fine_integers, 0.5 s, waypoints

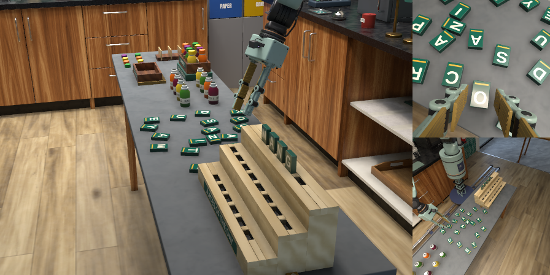R 540 -737 56, 44 15 -88, 32 -95 0, 50. Camera 1034 858 642, -20 -90 -39, -97 23 -2
54010,-73657,5586,-29313,-4857,-7315,4988

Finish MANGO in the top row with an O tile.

53987,-73600,3253,-29335,-4840,-7296,4894
